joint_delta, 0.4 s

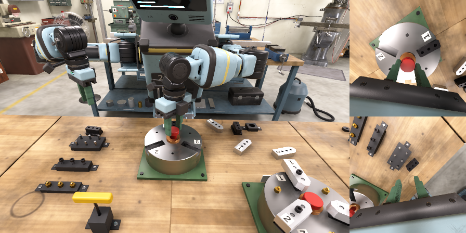R joints 131 71 -81 119 104 -105 -85, 412 -347 171, 0 0 -100, -70 -71 0, 34. L joints 126 3 -88 72 -84 95 -69, 536 -34 122, 0 0 -100, -67 75 0, 37. Torso joints 378. Base. Camera 1016 -58 480, -84 5 -54, 5 100 2

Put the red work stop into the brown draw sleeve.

L487501492506490488503464 B500500500
